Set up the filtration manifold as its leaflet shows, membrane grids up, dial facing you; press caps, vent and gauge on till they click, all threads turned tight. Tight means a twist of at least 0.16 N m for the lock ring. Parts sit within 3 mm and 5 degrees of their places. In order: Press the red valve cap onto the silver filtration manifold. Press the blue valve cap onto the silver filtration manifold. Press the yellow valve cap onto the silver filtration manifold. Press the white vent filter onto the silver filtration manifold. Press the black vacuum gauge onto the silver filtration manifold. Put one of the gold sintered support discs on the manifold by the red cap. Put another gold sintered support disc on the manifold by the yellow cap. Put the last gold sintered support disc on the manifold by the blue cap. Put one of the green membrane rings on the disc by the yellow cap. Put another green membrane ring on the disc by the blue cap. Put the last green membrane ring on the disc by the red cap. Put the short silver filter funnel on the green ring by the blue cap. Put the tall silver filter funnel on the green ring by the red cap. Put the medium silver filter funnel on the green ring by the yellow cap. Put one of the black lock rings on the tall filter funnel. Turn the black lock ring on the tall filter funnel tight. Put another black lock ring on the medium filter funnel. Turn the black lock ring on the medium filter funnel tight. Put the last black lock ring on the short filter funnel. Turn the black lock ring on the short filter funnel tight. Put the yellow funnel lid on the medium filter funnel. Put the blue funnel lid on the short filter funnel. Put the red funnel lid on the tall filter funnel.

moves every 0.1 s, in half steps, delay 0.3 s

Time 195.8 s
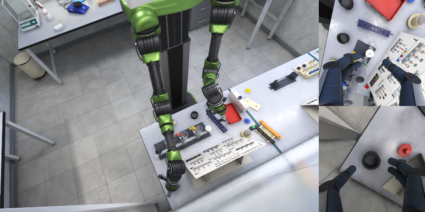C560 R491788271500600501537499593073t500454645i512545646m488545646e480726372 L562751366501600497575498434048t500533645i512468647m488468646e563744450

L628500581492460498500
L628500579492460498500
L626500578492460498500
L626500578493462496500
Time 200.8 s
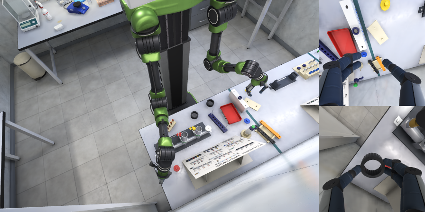C560 R479776287500600499536500593048t500468645i512533646m488533646e474737388 L630752406513598485599488507049t500533645i512468647m488468646e571749475

hold
hold
R500496502 L500498502
R500492502e500492498 L500492502e503494497
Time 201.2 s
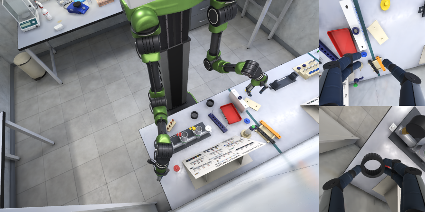C560 R477774290500600500537500593048t500468645i512533646m488533646e473738389 L630752406513598485599488507049t500533645i512468647m488468646e571749475

R500480502e500482498 L500482502e503482497
R500466502e500466498 L500466502e501468496
R500450502e501452496 L500452502e503454497
R500436502e501444496 L500438502e504446493
R500430502e501440494 L500430502e506442491
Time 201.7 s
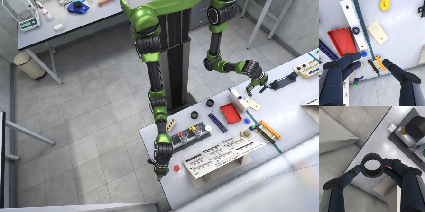C560 R477772290500600500537500593048t500468645i512533646m488533646e473738389 L630750406513598485599488507049t500533645i512468647m488468646e571748475

R500432502e501440496 L500432502e504442493
R500436502e501440496 L500436502e503442495
R500440502e500440498 L500440502e503442497
R500440502e500440498 L499440504e500442498
